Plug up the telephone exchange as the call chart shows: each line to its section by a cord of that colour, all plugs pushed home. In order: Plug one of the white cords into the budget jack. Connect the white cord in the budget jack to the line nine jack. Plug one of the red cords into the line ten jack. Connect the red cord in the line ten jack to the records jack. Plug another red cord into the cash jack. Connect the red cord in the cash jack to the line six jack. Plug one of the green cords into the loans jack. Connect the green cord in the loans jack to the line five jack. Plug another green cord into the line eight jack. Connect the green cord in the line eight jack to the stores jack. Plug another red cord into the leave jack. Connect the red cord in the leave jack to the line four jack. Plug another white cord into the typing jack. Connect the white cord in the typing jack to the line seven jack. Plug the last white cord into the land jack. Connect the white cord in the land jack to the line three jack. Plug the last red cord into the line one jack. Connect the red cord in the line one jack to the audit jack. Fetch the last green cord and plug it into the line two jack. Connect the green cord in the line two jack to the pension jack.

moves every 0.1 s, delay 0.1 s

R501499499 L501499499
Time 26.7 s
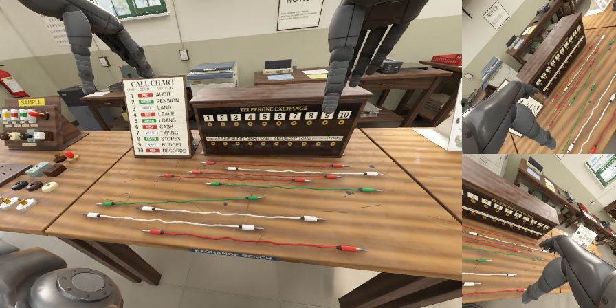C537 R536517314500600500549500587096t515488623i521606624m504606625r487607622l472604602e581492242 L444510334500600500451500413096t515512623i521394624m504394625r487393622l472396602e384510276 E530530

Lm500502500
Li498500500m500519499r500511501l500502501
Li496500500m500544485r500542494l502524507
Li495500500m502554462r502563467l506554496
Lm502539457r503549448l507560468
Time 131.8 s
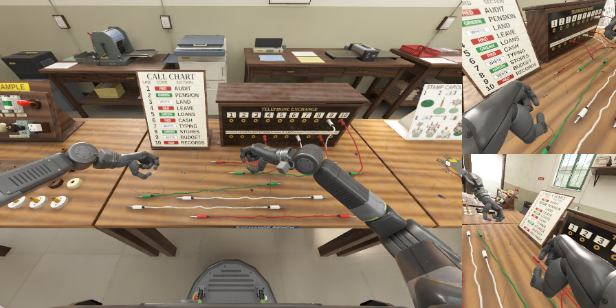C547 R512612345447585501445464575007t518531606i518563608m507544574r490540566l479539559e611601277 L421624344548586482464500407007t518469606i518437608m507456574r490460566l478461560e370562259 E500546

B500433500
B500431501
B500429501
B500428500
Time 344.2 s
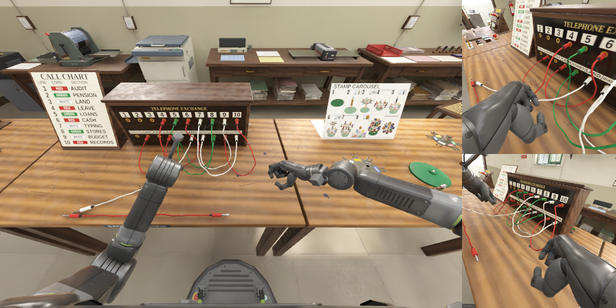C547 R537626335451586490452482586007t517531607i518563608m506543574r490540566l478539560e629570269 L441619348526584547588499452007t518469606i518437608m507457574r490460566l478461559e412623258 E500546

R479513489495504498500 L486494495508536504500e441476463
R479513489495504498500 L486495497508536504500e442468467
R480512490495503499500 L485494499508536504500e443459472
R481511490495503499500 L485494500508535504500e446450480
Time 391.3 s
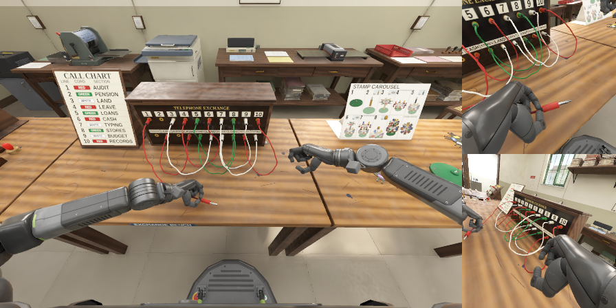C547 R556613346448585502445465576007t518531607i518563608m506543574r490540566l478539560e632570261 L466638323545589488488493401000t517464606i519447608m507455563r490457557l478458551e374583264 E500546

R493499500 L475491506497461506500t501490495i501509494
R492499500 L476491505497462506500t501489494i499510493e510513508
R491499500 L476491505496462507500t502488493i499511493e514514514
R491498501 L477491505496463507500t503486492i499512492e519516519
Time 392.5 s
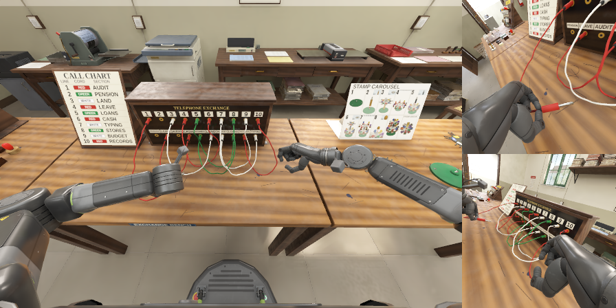C547 R546612346448585501445465576007t518531607i518563608m506543574r490540566l478539560e630572265 L439629330509597521597496478000t516463606i519448607m507455562r489457556l478458551e387576289 E500546

R491498499 L478498516497471505500e512468524
R491498500 L479505528497476504500t503487493e514476521
R491498500 L484512540499487502500t503490495i502509495e515489516
R492499500 L490513546t503492496i502508496e517498514
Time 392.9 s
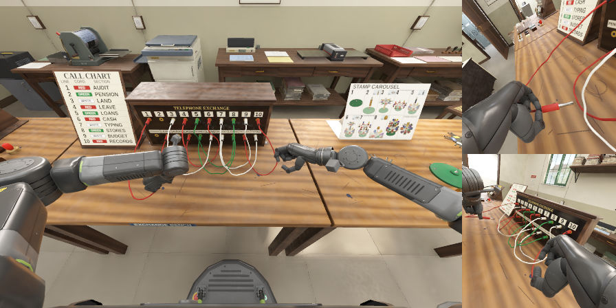C547 R543612346447585501446466577007t518531607i518563608m506543574r490540566l478539560e629572267 L430630339496598518599502512000t516463606i519448607m507455562r489457556l478458551e392567298 E500546

R492499500 L495507547t503490495i502509495e519500514
R492498499 L499502547t503488494i502511494e522499516
R493498499 L501500546t503487493i502512492e525499517
R494499498 L501500545t504486492i503513491
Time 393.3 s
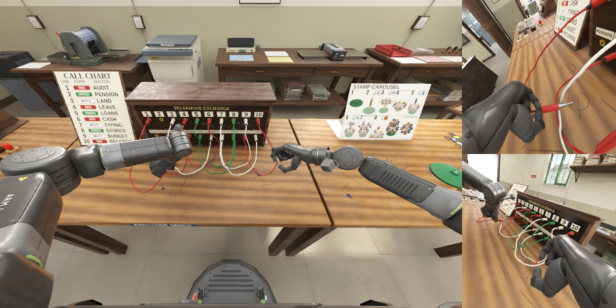C547 R540612346448585501446466577007t518531607i518563608m506543574r490540566l478539560e628573269 L428633359496598518599502514000t516463606i519448608m507455562r489457556l478458551e401566304 E500546

R495499499 L501500543502501500500
R496498499 L501500540505501500500
R496498499 L501500535508501500500
L501501529509501500500
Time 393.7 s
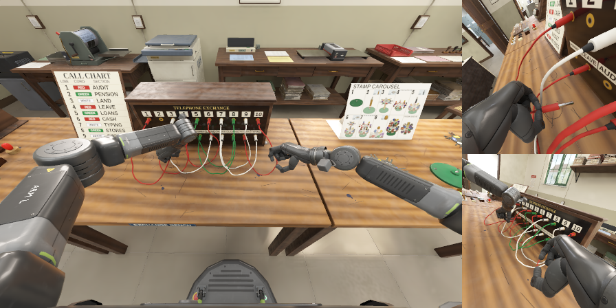C547 R538611346447585501446466577007t518531607i518563608m506543574r490540566l478539560e628573269 L428633377495597522599501514000t516463606i519448608m507455562r489457556l478458551e411567309 E500546

R497499498 L500501524509501500500
R498499499 L500500515i502512492
L500499505503500500500t503490495i502509495
Lt502493497i501506497
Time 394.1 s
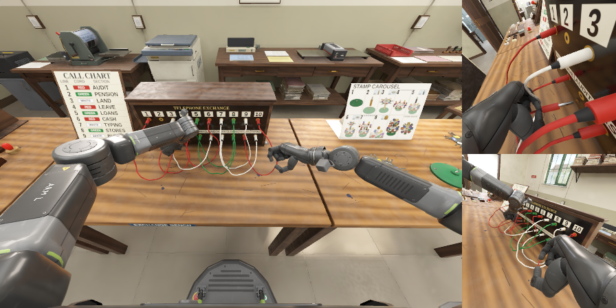C547 R537612346447585501446466577007t518531607i518563608m506543574r490540566l478539560e627573270 L428633386496595531599500513000t516463606i520448608m507455562r489457556l478458551e414568310 E500546

hold
L499499499
Li501507496
hold
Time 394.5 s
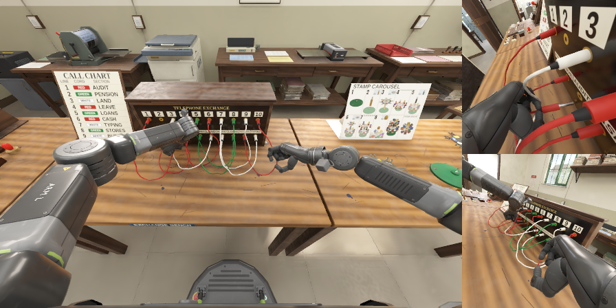C547 R537612346447585501446466577007t518531607i518563608m506543574r490540566l478539560e627573270 L428633386495595532599500513000t516464607i519448608m507455562r489457556l478458551e414568310 E500546

R499498498
L500499498
hold
hold
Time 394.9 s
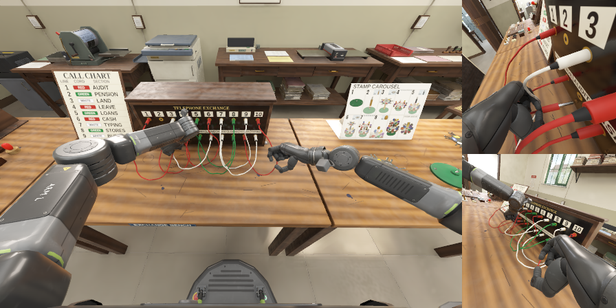C547 R537611346447585501446466577007t518531607i518563608m506543574r490540566l478539560e627573269 L428633386495595532599500513000t516464607i519448608m507455562r489457556l478458551e414568310 E500546

hold
L498499503499497499500
L498498505498494499500
L499498505498494499500
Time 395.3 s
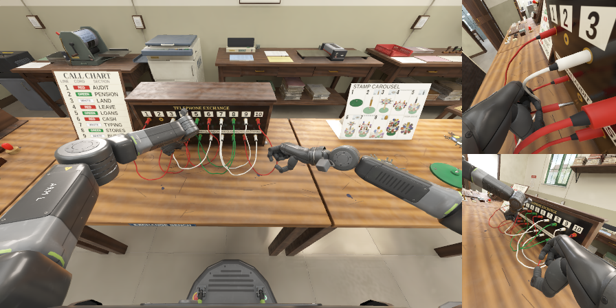C547 R537611346448585501446466577007t518531607i518563608m506543574r490540566l478539560e628573270 L428633387495595530598500518000t516464607i519448608m507455562r489457556l478458551e417568311 E500546

L499498504499495500500
L499499502499497500500
L499499500
hold
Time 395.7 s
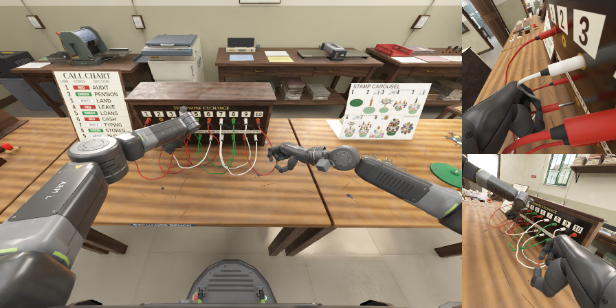C547 R537611346447585501446466577007t518531607i518563608m506543574r490540566l478539560e627573269 L427633388494596528598500522000t516464607i519448608m507455562r489457556l478458551e420569312 E500546

hold
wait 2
L499498503500499500500
L499498507499498500500
L500498508
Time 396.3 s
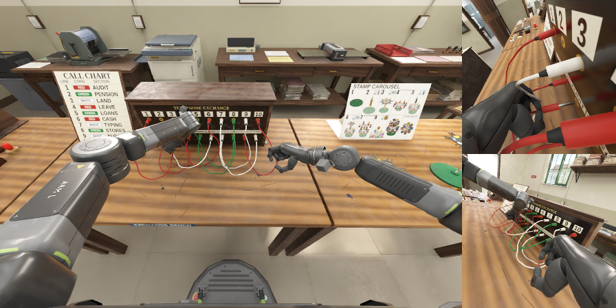C547 R537611346448585501446466577007t518531607i518563608m506543574r490540566l478539560e628573270 L427633390493596528597500524000t516464607i519448608m507455562r489457556l478458551e423569313 E500546

L500497507
L499497504
Lt503491496
Lt503490495i502508495
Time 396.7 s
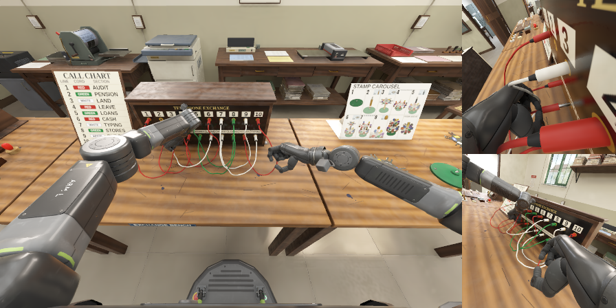C547 R537611346447585501446466577007t518531607i518563608m506543574r490540566l478539560e627573269 L427633392494596528597500524000t516464607i519448608m507455562r489457556l478458551e426569314 E500546

Lt503489494i502510494
Lt503488493i502511493
Lt503486493i502512492
L500498500503500501500t503485491i502513491
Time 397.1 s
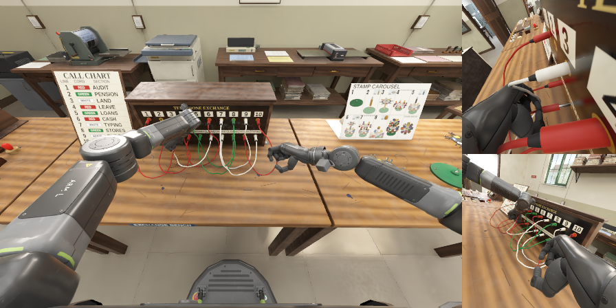C547 R537611346447585501446466577007t518531607i518563608m506543574r490540566l478539560e627573269 L427633392493596528597500524000t516463607i519448608m507455562r489457556l478458551e426569314 E500546

L500498503509501503500t503486492i502512492
L501498505514501504500t503488493i502511493
L502498506515500503500t503490494i501509494
L501498508512500502500t504488493i502510493
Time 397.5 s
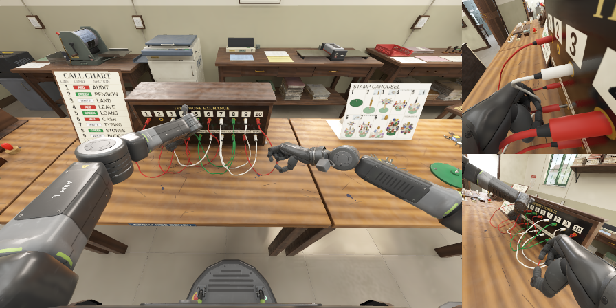C547 R537611346447585501446466577007t518531607i518563608m506543574r490540566l478539560e628573270 L427632394489590543597500523000t515463607i520448608m507455562r489457556l478458551e422570313 E500546

L501498510t504487492i502512492
L502498511t504485491i502513491
L501498512
L501498512
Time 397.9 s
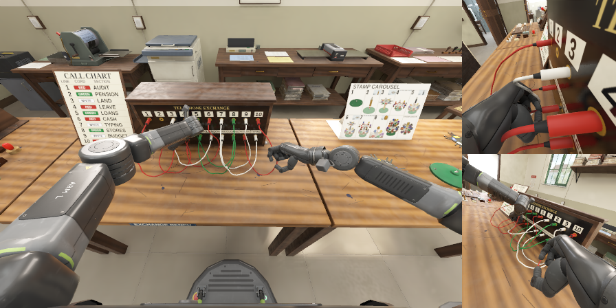C547 R537611346448585501446466577007t518531607i518563608m506543574r490540566l478539560e627573270 L428632398488587547597500523000t514463607i519448608m507455562r489457556l478458551e425571314 E500546

L501498512
L501497509
L501497509
hold
